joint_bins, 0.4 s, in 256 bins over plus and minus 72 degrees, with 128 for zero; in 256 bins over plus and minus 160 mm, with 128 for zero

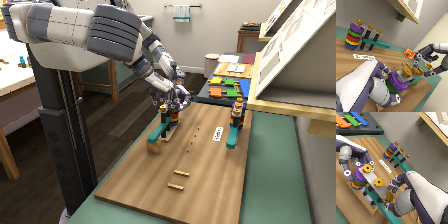R joints 91 17 -117 131 35 -78 109, 373 15 160, 0 0 -100, 94 33 0, 29, tips 15 25 124, 24 69 125, 6 69 125, -10 40 66, -21 39 59. L joints 3 60 -46 108 148 -23 -34, 374 122 103, -23 -91 -34, -97 24 0, 32, tips 16 -14 124, 15 -77 125, 6 -45 63, -10 -43 56, -22 -42 51. Torso joints 798. Base. Camera 687 -747 567, -32 83 -46, 93 36 -1

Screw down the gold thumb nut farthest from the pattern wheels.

128 128 128 128 128 128 128 56 128 131 128 127 125 128 128 125 128 128 128 128 128 128 128 128 128 128 128 128 128 128 46 128 128 128 128 128 128 128 128 128 128 128 128 128 128 128 128 128 128 128
